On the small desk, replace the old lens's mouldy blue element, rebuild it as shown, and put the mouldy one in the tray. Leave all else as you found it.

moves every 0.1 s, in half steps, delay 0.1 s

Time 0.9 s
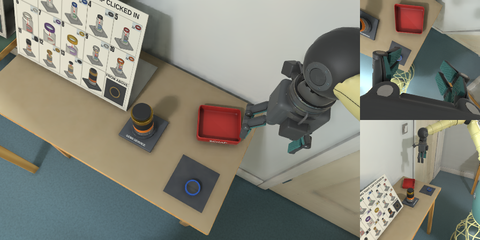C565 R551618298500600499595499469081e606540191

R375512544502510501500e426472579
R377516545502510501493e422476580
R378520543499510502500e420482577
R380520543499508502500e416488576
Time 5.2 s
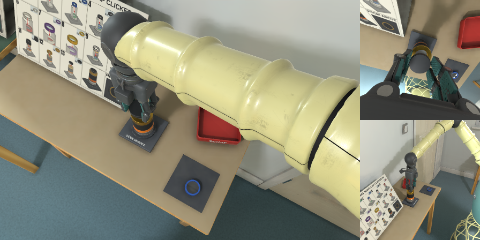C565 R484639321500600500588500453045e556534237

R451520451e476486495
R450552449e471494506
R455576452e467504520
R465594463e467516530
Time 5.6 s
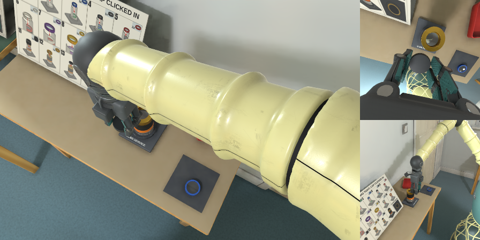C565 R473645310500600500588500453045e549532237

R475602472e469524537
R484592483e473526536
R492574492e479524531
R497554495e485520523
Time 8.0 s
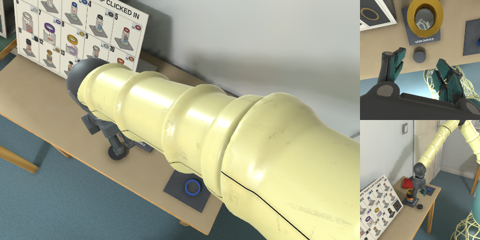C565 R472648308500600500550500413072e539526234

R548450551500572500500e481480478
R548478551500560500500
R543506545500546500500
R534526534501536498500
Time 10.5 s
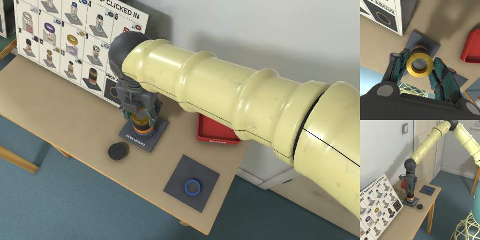C565 R486651323500600501598500481055e558541242

R498500499498388501500
R498500499499386502500e545554517
R498500499499388502500e545554517
R500500500499392502500
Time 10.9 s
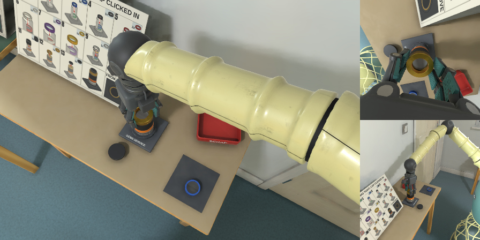C565 R486651323501600500573499569055e570555247

R500500500499392502500e534548514
R500500500498392501500e532550513
R500500500498392501500e527548514
R499498502498392501500
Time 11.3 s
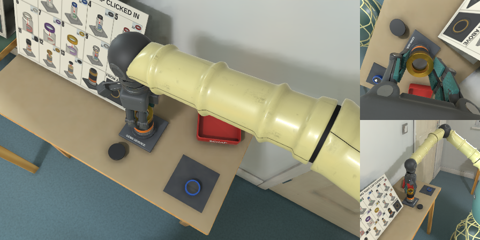C565 R486651323501600501510499599055e575562249

R499498502498392501500e520544512
R498498501498392499500e517546513
R498498501498392499500
R498498501498394499500e511536511
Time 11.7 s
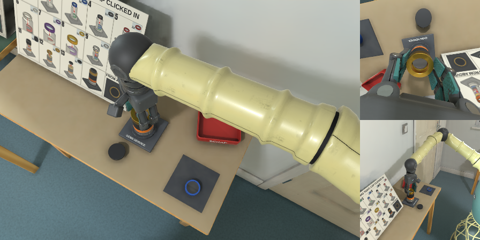C565 R486651323500600501435499576055e580571251

R498498501498396499500
R498498501498398499500e505532512
R498498501499408498500
R498498501499440498500e500518508
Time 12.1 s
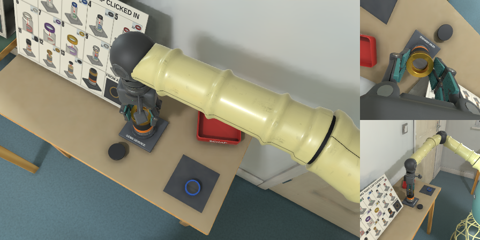C565 R486651322499600500400499509055e583578253

R498498501501472498513
R498498501501490498500
R498500501501504498500
R498502499500530500500
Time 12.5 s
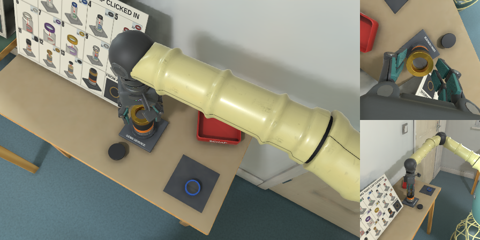C565 R486651323500600500401500488069e584581254

R498500499500558500500e495484496
R498498499500582500500
R498500499500596500500e490470493
R500498500500602500500e490470493
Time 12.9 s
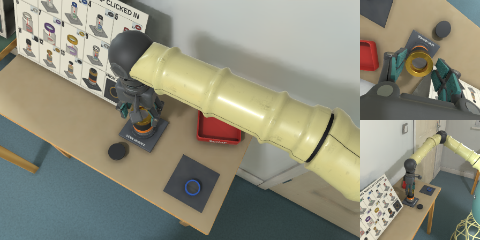C565 R486651323500600500407500536069e582577253

R501500498500604500500
R500498500500604500500e486464490
R500498500501606498500e484466491
R502500501501608498500
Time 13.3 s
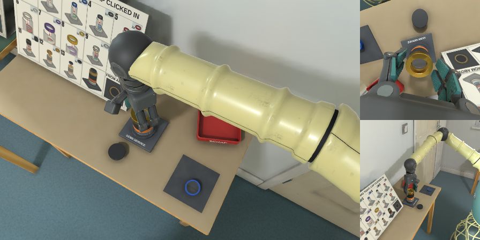C565 R486651323500600500459500591069e579570251

R500500500500608500500e480460488
R499498498500608500500e480462490
R500498500500608500500
R500500500500608500500e473456486
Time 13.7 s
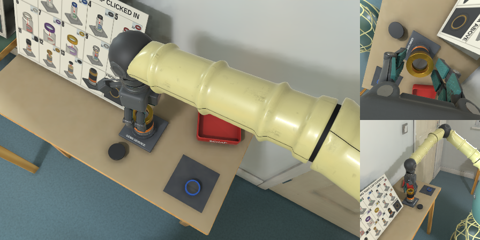C565 R486651323500600500548500588069e573559248

R498500499501608498500e470460488
R500500500501608498500
R500498500500612500500e463450483
R501498498500614500500
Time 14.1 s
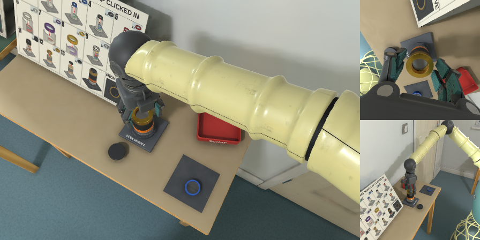C565 R486651323500600500597500524069e566549245

R502498501501612498500e453450483
R500498500501612498500
R500498500502614501500e445452480
R500498500502614501500
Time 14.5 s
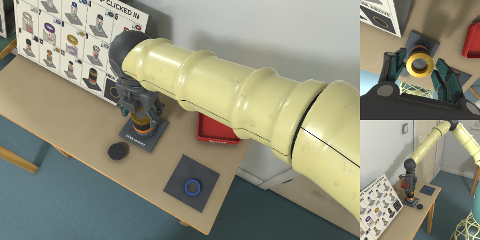C565 R486651323500600500588500452069e557540242

R500500500500612500500e433454481
R500498500501612498500e428456482
R500498500501612498500
R500498500500594500500e432468483
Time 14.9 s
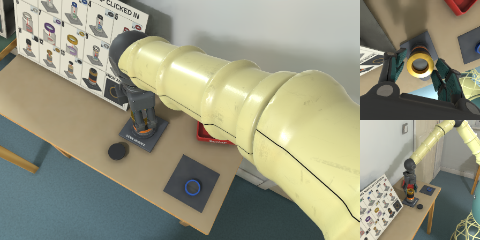C565 R486651323500600500521500402069e543530238

R500498500500558500500
R502500501500526500477
hold
hold
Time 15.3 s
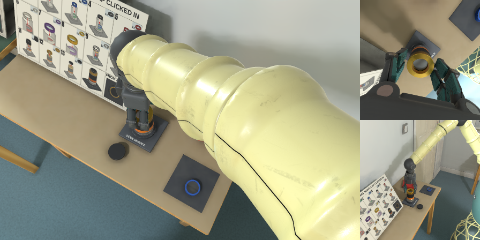C565 R486651323500600500483500402058e533525235

hold
hold
hold
R499500502502474501500e524508505
R499500502502444501500
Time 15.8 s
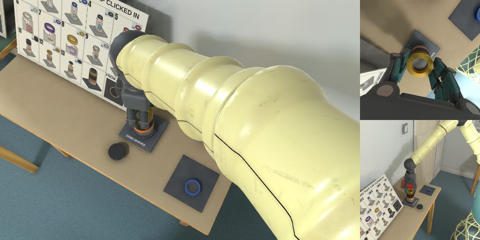C565 R486651323500600500490500401055e534526236

R499500502500416500500e562530515
R498500501500396500500
R498500499499386502500e581548523
R498500499499384502500
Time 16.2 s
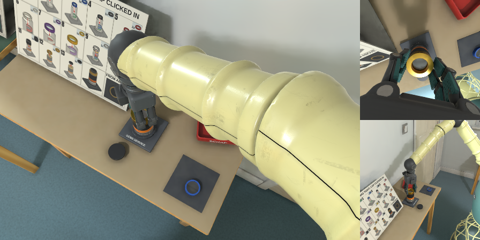C565 R486651323501600500548500412055e544531238

R498502499498384501500e575556523
R498502499498384501500
R498502499498384501500e562558522
R498502499498384501500
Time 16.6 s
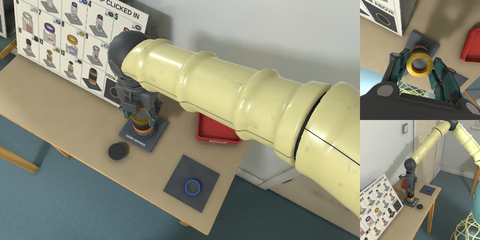C565 R486651323501600501598499479055e559541242

R498502499498384501500e550558520
R498500499498384501500
R498500499498386501500e543556516
R498502499499390502500
